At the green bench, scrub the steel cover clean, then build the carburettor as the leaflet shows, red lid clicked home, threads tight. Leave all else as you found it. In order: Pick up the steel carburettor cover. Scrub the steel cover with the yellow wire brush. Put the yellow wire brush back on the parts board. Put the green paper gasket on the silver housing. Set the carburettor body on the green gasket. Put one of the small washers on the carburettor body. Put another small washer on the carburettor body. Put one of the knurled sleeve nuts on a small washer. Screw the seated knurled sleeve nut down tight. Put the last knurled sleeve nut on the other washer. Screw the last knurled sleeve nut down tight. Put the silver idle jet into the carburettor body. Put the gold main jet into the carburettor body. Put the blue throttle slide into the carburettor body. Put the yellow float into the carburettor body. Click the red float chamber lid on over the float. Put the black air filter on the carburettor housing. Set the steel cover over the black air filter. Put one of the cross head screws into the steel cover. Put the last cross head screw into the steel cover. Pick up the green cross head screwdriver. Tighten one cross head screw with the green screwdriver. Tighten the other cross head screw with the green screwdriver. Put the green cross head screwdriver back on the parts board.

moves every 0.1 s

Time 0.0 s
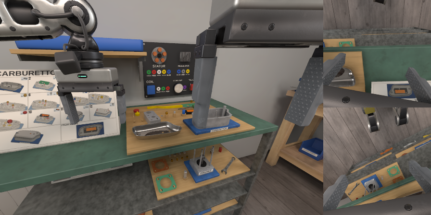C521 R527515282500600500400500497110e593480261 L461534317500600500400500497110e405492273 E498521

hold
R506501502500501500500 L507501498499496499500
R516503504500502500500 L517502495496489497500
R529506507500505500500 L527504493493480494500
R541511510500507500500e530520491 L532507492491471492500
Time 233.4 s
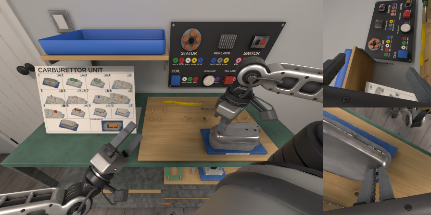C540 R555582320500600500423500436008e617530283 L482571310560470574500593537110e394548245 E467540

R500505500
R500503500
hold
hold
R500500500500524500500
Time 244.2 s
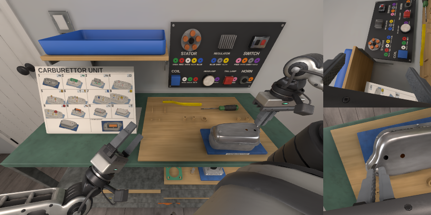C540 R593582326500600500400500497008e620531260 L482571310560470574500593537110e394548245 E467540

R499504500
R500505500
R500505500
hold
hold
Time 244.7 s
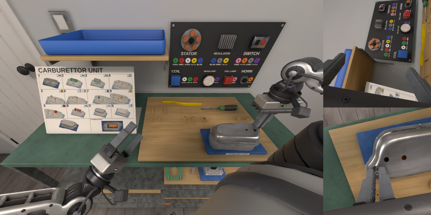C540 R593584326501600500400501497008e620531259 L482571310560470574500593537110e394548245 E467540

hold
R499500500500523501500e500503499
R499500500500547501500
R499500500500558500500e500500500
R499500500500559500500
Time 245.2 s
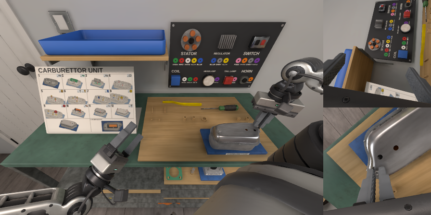C540 R593584326500600500413500549008e620531259 L482571310560470574500593537110e394548245 E467540

R499500500500559500500e500501500
R499500500500559501500
R499500500500558501500e500501499
R499500500500558500500
R499500500500559500500e500501499
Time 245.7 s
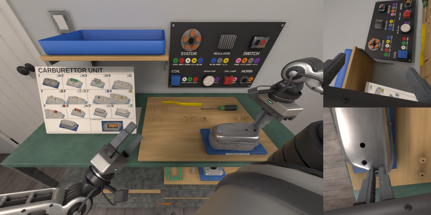C540 R593584326500600500501500600008e620531259 L482571310560470574500593537110e394548245 E467540

R499500500500559500500
R499500500500559500500e499502501
R499500500500558500500
R499500500500558500500e500501499
R500500500500559500500
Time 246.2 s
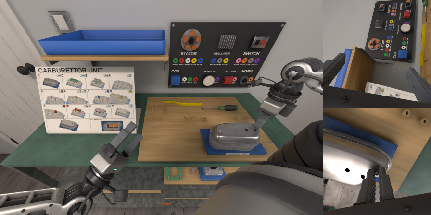C540 R593584326500600500582500557008e620531259 L482571310560470574500593537110e394548245 E467540

R500500500500559500500e500501499
R500500500500559500500
R500500500500559500500e499501499
R500500500500559500500
R500500500500558500500e499501500
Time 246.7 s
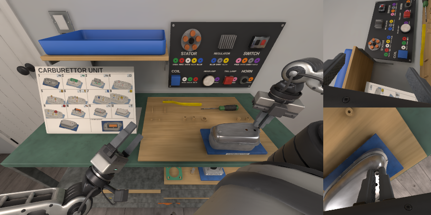C540 R593584326500600500584500445008e620531259 L482571310560470574500593537110e394548245 E467540

R500500500500558499500
R500500500500559499500e501500501
R500500500500559500500
R500500500500559500500e501501500
R500500500500559500500
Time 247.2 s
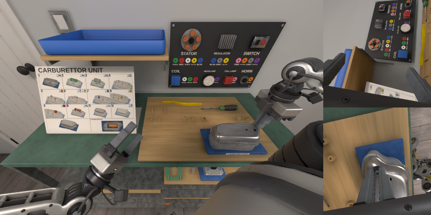C540 R593584326500600500493500400008e620530259 L482571310560470574500593537110e394548245 E467540

R500500500500558500500e501501501
R499500500500554500500
R499500500500535500500
R499500500500514500500
hold
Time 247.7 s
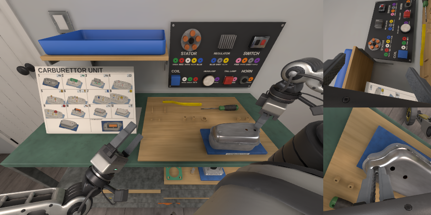C540 R593584326500600500427500431008e620530259 L482571310560470574500593537110e394548245 E467540

hold
R500500500500500500508
hold
hold
R500500500
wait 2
R500498500 L500498500
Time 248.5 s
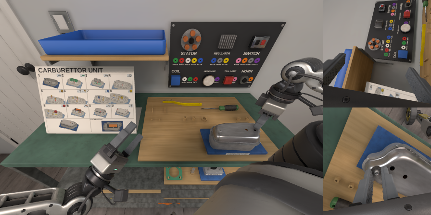C540 R593584326500600500427500432016e620530259 L482571310560470574500593537110e394548245 E467540

R500491500e500496500 L500491500e499493499
R500483500e500489500 L500483500e499485498
R500476500e500481500 L500476500e499478499
R500476500e500478501 L500476500e499477499
R500478500e500478500 L500478500e500478500
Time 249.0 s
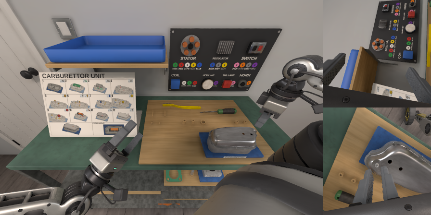C540 R593583326500600500427500432016e620531259 L482569310560470574500593537110e393547245 E467540

R500479500e500478500 L500479500e500478500
R500479500e500477500 L500479500e500478500
R500482500e500478500 L500482500e501480501
R500490500e500484500 L500490500e501487501
hold
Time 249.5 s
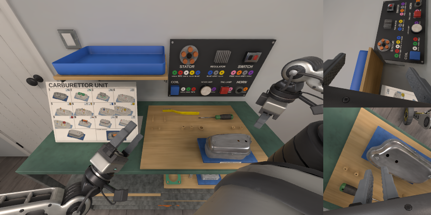C540 R593584326500600500427500432016e620531259 L482570310560470574500593537110e394548245 E467540

hold
hold
hold
R500500501500498500500
R500502504499490500500
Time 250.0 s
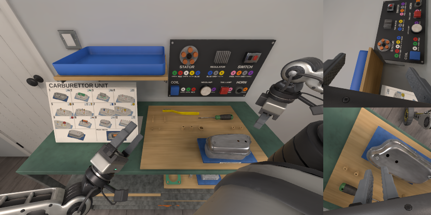C540 R593584327500600500428500431016e620530260 L482571310560470574500593537110e394548245 E467540

R501505509499479500500
R501509515499465499500e501500517
R501512520500454498500e500501521
R501513523500448498500e499500523
R502514524500446497500e498499523
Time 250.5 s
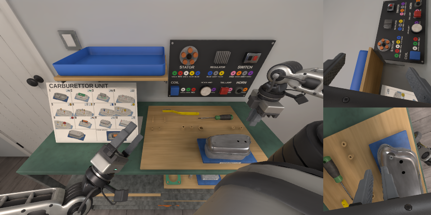C540 R594590336503600500495500400016e620531268 L482571310560470574500593537110e394548245 E467540

R502514525501445497500e498500521
R502514525501444497500e498500518
R501513525502444498500e497500517
R501513525502445498500e498500515
R501514525503445499500e497501514
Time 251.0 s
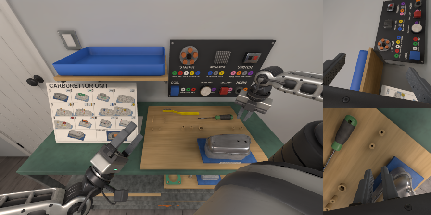C540 R595598349504600507582500443016e619530279 L482571310560470574500593537110e394548245 E467540

R500514526503445499500e497500514
R499514525504444499500e497501515
R499513525504444500500e494502516
R500513524503445501500e493502518
R499514524503445501500e491504520
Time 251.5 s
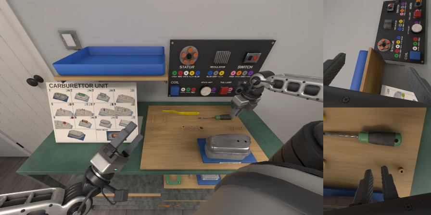C540 R594605363494599512592501539016e616531288 L482571310560470574500593537110e394548245 E467540

R498514523503445502500
R499513522503446502500
R500513521503447502500
R499512520502449502500
R499510516501459502500
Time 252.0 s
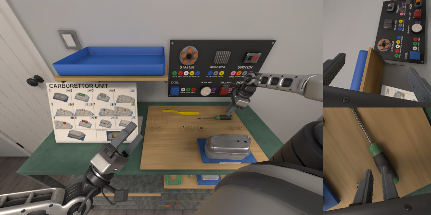C540 R594612374481598503523501597016e608532303 L482571310560470574500593537110e394548245 E467540

R500507511501471502500
R501503505501483501500
R501501502501492500500
hold
hold
hold
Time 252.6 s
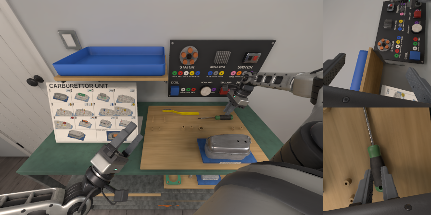C540 R594614376480598500501500600016e604533309 L482571310560470574500593537110e394548245 E467540

R500500500500500500534
hold
hold
hold
R500504500
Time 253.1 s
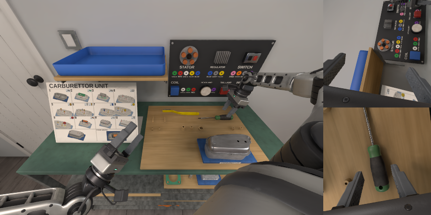C540 R594614376479598500501500600050e604533309 L482571310560470574500593537110e394548245 E467540

R500511500
R500518500500501499500
R500522500
R500521500
R500517500
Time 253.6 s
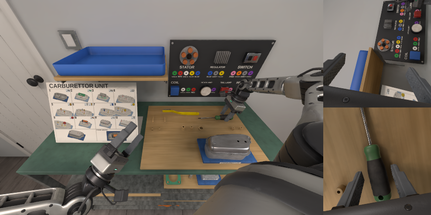C540 R594622376480598500502500600050e601535312 L482571310560470574500593537110e394548245 E467540

R500512500
hold
hold
hold
hold
R500500501500500500460 L500500500500500500460
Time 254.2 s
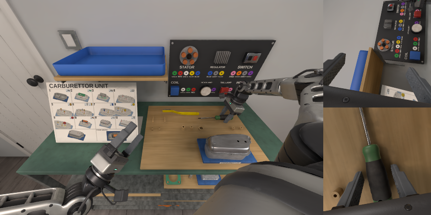C540 R594625376480598500502500600050e600536313 L482571310560470574500593537110e394548245 E467540

R500500500500500500460 L500500500500500500460
R500500500500500500460 L500500500500500500460
R500500500500500500490 L500500500500500500465
R500500500500500500490
R500500500500500500490
R500499500
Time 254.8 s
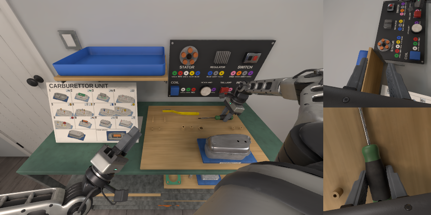C540 R594625376480598500502500600033e600536313 L482571310560470574500593537035e394548245 E467540

R498491499
R493481496
R478476488500500501500
R463475478
R453476473500499501500
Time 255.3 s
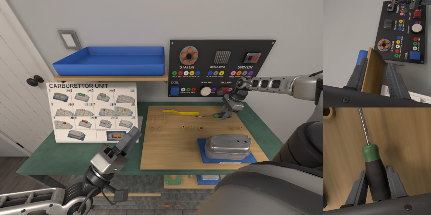C540 R585617371480598501502500600033e606533306 L482571310560470574500593537035e394548245 E467540

R451476471499498501500
R449476471499498502500e508500485
R449477471e505501489
R449477471500499502500e502501494
R450476470499498501500
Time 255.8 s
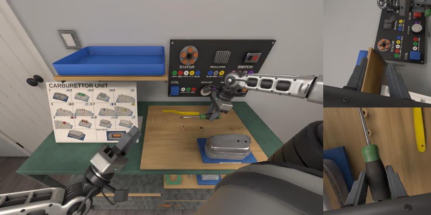C540 R559604356479598500500500600033e611532299 L482571310560470574500593537035e394548245 E467540

R450476470499498501500
R449477471
R449477471500499502500
R450477471500498502500
R452477472
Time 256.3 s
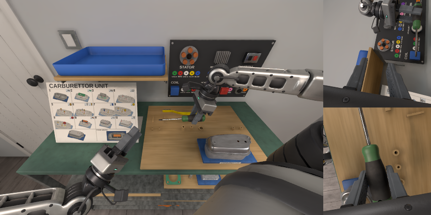C540 R532592341477597500497499600033e607531305 L482571310560470574500593537035e394548245 E467540

R455478474499499501500 L501501501
R464483480499499501500 L505507506
R476489486 L511514514
R487494493 L519523524
R495497497 L526528532
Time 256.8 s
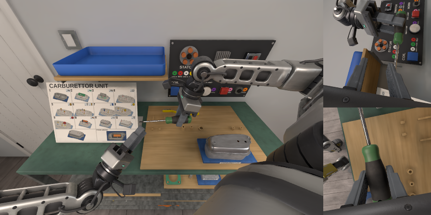C540 R516584331476597499495500600033e599530314 L487577316560470574500593537035e400553250 E467540

L528521535e535517525
R500500500 L527508533e531508523
Re501497499 L522499527
L516496521
L509496512
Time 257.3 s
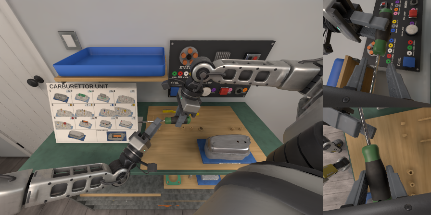C540 R516584331476597499495500600033e599530315 L499582331560470574500593538035e414559260 E467540

hold
L500499500
hold
hold
hold
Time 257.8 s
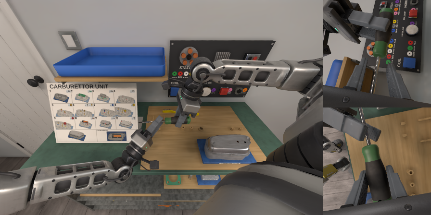C540 R516585331476597499495500600033e599530315 L500581332560470574500593537035e415558261 E467540

L499500500500500500465
hold
L500500500
hold
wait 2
R500500500500500500517
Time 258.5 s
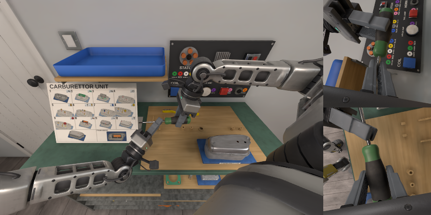C540 R516584331476597498495500600033e599530314 L500581332560470574500593537005e415558260 E467540

hold
hold
hold
R500500500500500504500
R500500500500500512500
